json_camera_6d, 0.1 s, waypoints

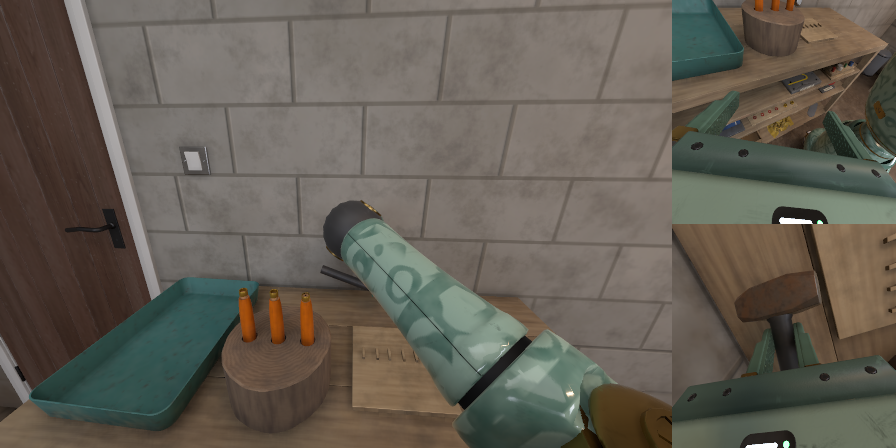R 118 195 721, 16 93 33, -22 36 -91, 25. L -373 328 134, 60 18 78, 74 25 -63, 110. Base. Head -48 19. Camera 501, 0 -95 -32
{"right": {"position": [0.118, 0.195, 0.721], "rotation": [0.963, -0.070, -0.259, -0.217, 0.362, -0.906], "gripper": 0.025}, "left": {"position": [-0.373, 0.328, 0.134], "rotation": [0.309, -0.951, -0.016, 0.738, 0.250, -0.626], "gripper": 0.110}, "base": [0.000, 0.000, 0.000], "head": [-0.839, 0.328]}

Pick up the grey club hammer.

{"right": {"position": [0.103, 0.178, 0.690], "rotation": [0.942, 0.027, -0.334, -0.328, 0.278, -0.903], "gripper": 0.000}, "left": {"position": [-0.372, 0.328, 0.133], "rotation": [0.308, -0.951, -0.016, 0.739, 0.250, -0.626], "gripper": 0.110}, "base": [0.000, 0.000, 0.001], "head": [-0.838, 0.330]}
